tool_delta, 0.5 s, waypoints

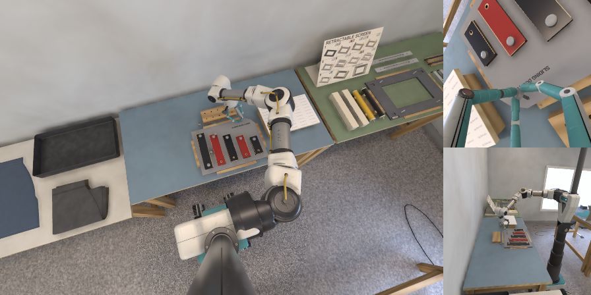R 117 1069 593, 42 88 -23, -50 44 75, 9, tips 0 -6 196, 13 5 198, -12 3 198. Base. Camera 1140, 0 93 36, 100 0 0

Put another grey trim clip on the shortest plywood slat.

R521377555543463452491t500507498i479494493m521494492 B500500500
